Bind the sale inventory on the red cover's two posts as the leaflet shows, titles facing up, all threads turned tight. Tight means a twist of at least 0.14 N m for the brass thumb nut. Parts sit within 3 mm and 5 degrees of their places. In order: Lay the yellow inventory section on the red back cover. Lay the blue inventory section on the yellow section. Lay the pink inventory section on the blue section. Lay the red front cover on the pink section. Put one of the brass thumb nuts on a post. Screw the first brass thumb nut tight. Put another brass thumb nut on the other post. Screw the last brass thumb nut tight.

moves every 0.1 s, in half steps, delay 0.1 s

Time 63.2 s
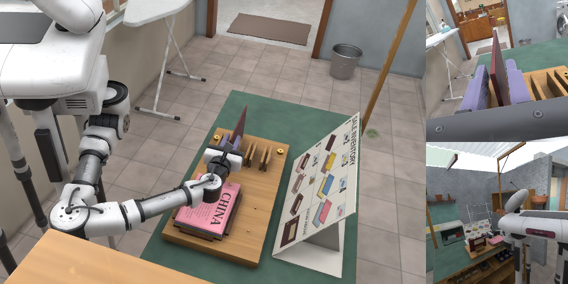C541 R525691475533498595595499467024e422688385

R500500500500500502476
hold
hold
hold
hold
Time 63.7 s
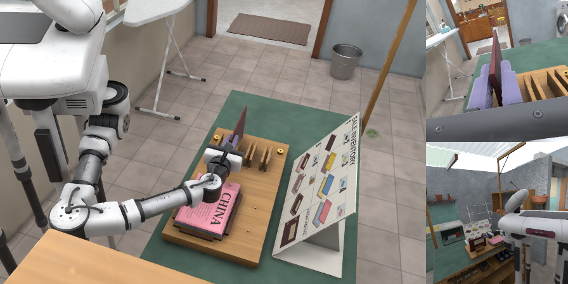C541 R525691475533499595595500467005e422688385

hold
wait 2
Re500516502
Re496540504
Re495564509
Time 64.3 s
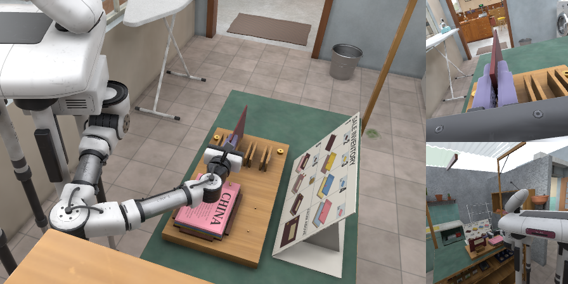C541 R525691475532499595595500468005e422689385

Re501572514
Re502574516
Re504574520
Re504576524
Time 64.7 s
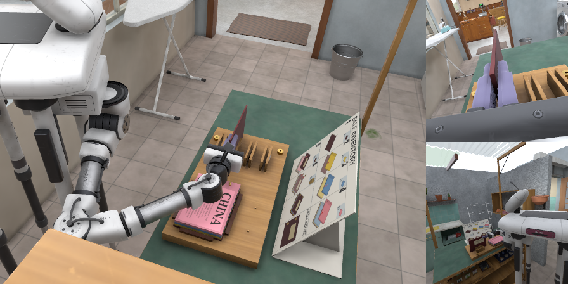C541 R525691475533499595595500467005e422702387

R500500500502500498500e507576527
Re509576531
Re514576535
Re516574539
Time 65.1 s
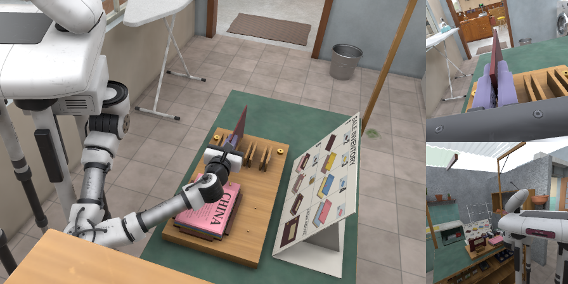C541 R525691475533499595595500467005e423717392

R500492496e515554531
R497480490e510528517
R494462481e506500501
R489448471500500500500
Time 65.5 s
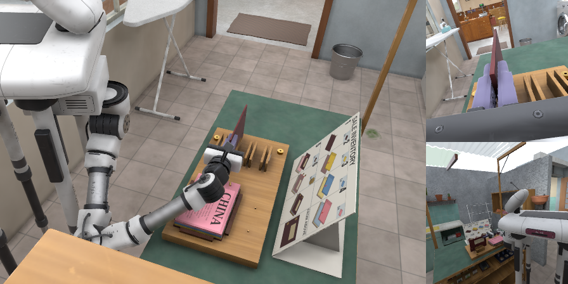C541 R525689474532498595595500468004e426728398

R483446453
R479454436
R473470412
R467484395
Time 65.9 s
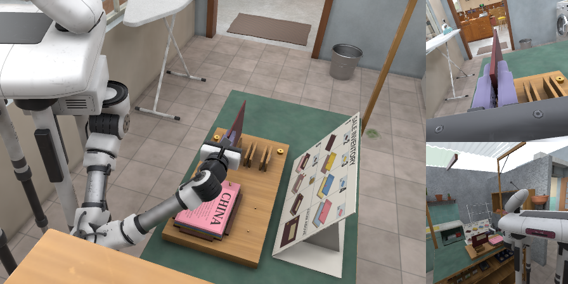C541 R521679465532499595595500468004e424723395

R462492383e458498502
R462496381e462492500
R464498385502500502500e470486497
R469500393503500508500e475482495
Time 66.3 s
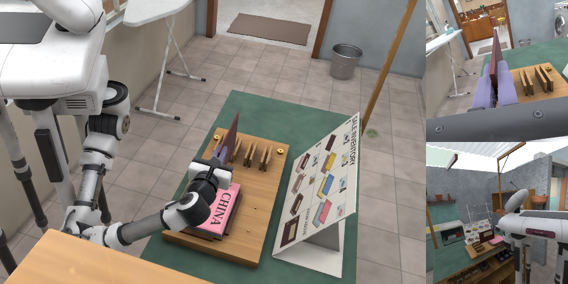C541 R514677442533499595595500467004e416722395

R477502412506500521500e479474490
R489508433512502537500e483468488
R501514452515502551500e483464488
R506520463516502557500e485462488
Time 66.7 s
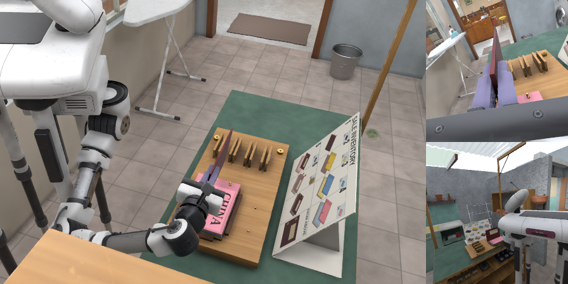C541 R508678423533499594593516467004e411717394

R509526471518502560500e485462488
R509532471519504562500
R509538473519504562500
R509544475517502563500
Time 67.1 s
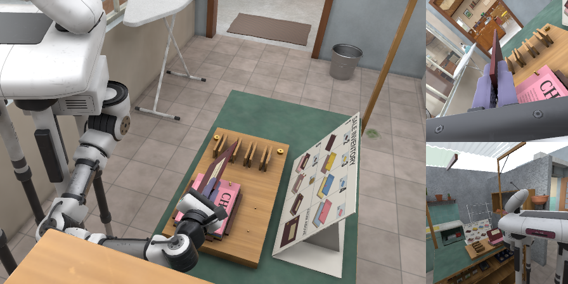C541 R510683416534501594577557471004e408709391

R510550479517502563500
R510554483517502563500
R511556487519504562500e501470492
R513558491518504560500
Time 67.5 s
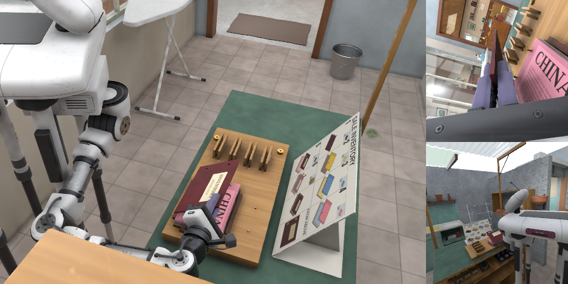C541 R512693411535504594543588480004e408703389

R513556493516502555500
R512550495513502547500
R508536497509502531500
R504522500504500518500
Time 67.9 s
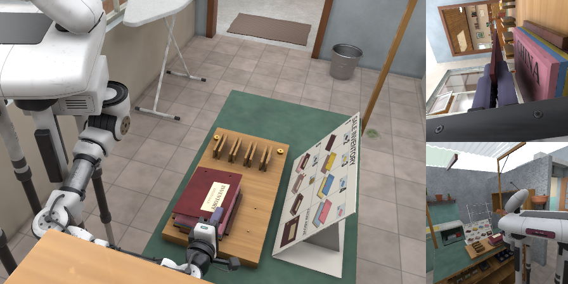C541 R514705410534506594505599491004e410699388

R500510500
R500502500500500502500
hold
R500498500502500500500
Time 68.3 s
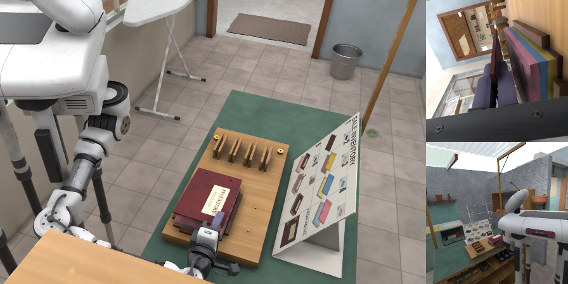C541 R515708410534508594497600493004e410698388

hold
R500502502
hold
R500506504
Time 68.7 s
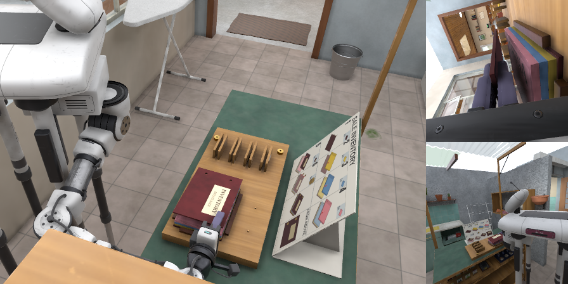C541 R515708410534507594497600493004e411699388

R500508502500498502500
R500508502
R500506500498500502500
R500506500
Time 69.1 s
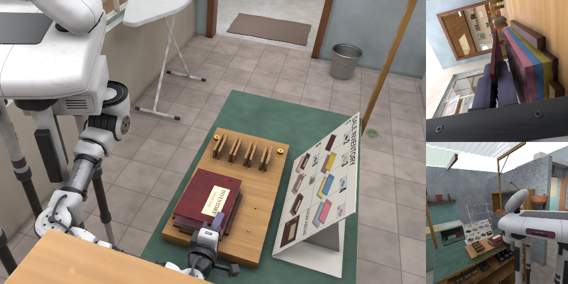C541 R515709410533508594497600493004e411699388

R500504500498500500500
hold
hold
hold
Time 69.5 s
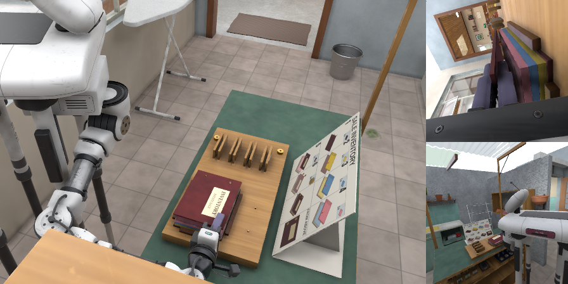C541 R515710410533509594496600491004e411699388

R500498500500500502500
R500500500498500500511
R500500500498500500500
R500500500498502500500
hold
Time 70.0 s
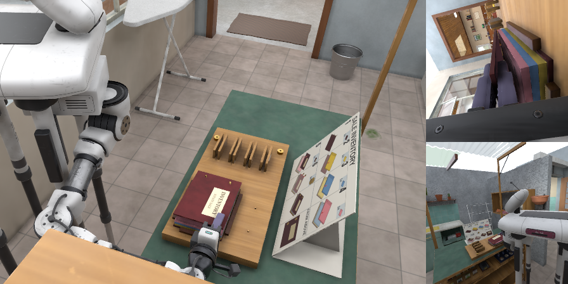C541 R515710410533511594496599490004e411698388

hold
R500500498
R497500494
R494500483
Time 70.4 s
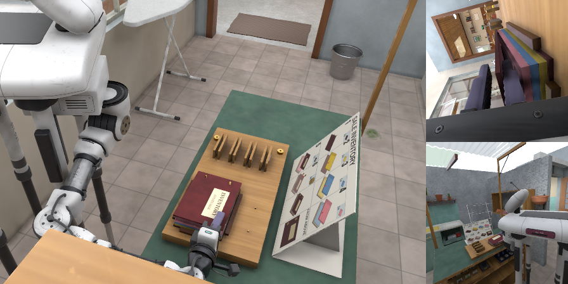C541 R515710410534511593496599489016e410698388

R491500469
R486500459
R485498455
R488498459e506488497
